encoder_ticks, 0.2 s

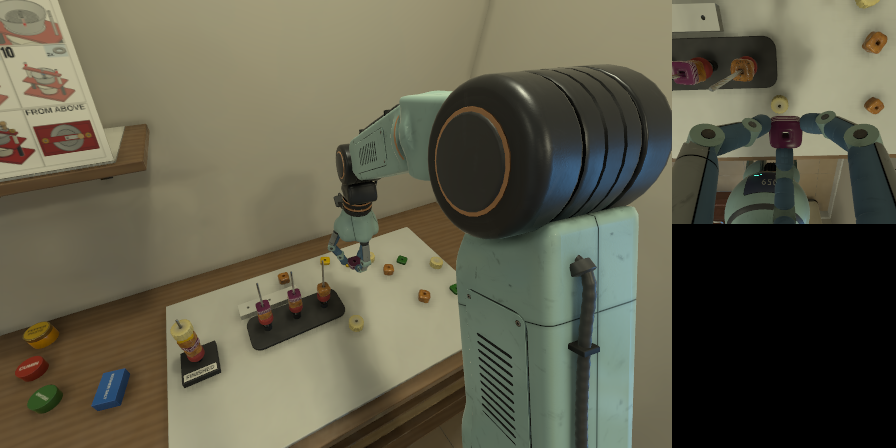R joints 10 16 101 1 57 111, 464 -78 211, 1 0 -100, -52 -85 0, 29, tips 0 -22 146, 21 13 146, -18 11 146. Torso joints 309. Base. Camera 48 172 695, 71 -35 -61, -44 -90 0
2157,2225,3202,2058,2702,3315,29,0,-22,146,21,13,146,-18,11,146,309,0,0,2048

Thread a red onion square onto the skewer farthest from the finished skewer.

2107,2237,3133,2057,2758,3358,14,0,-13,143,10,6,142,-9,6,142,309,0,0,2048
